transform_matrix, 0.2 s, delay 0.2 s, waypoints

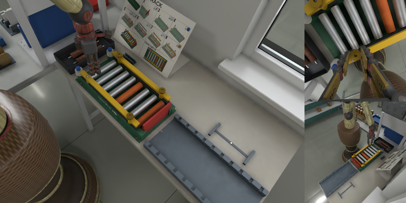R 473 -74 950, -1 -1 -100, -57 -82 1, 27. Camera 59 -618 1694, 48 27 -84, 57 -82 6
matrix: 0.819 -0.574 -0.007 0.473 -0.574 -0.819 -0.008 -0.074 -0.001 0.011 -1.000 0.950; gripper: 0.027

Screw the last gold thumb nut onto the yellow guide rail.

matrix: 0.925 -0.381 -0.005 0.453 -0.381 -0.925 0.002 -0.044 -0.006 0.000 -1.000 0.936; gripper: 0.025
